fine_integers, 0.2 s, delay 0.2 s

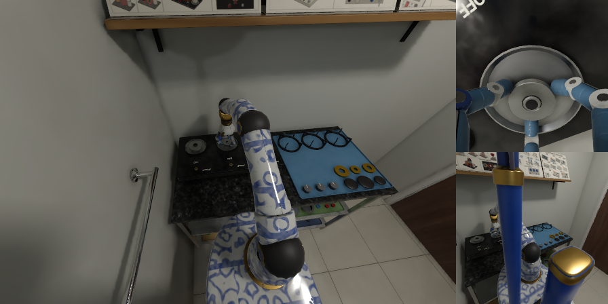R 658 62 97, 1 -1 -100, 86 51 0, 52, tips 0 -34 146, 30 17 146, -29 17 146. Base. Camera 17 141 761, 64 -9 -76, -13 -99 0
65794,6181,9690,15520,27159,-100,5182,0,-3409,14596,2954,1663,14596,-2943,1651,14601,0,0,0

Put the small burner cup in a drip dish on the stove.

65687,6105,10581,15517,27156,-94,6421,0,-4051,14596,3485,1993,14598,-3467,1991,14603,-7,15,0
